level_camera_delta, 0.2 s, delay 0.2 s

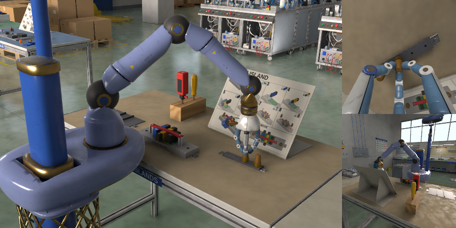R 283 665 1357, 1 100 0, 28 -1 96, 13, tips 0 -15 146, 13 8 146, -12 7 146. Base. Camera 716, 0 36 93, 100 0 0

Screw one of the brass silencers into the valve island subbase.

R493471502500494500487t500511495i487492493m512493493
